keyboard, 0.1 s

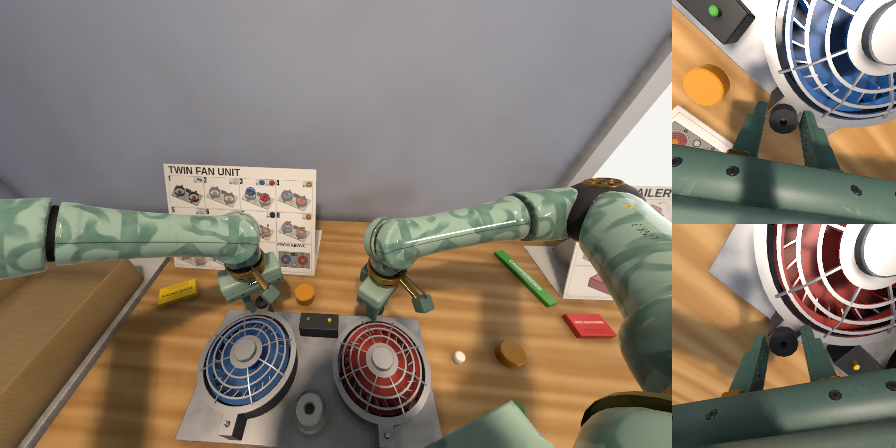R 92 491 267, 0 100 0, -64 0 -77, 35. L -167 492 280, 0 100 0, -87 0 -49, 35. Base. Camera 1384, 0 67 74, 100 0 0

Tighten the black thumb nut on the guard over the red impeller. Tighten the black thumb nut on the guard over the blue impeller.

R> d1 q11 x35 L> d1 q10 x35
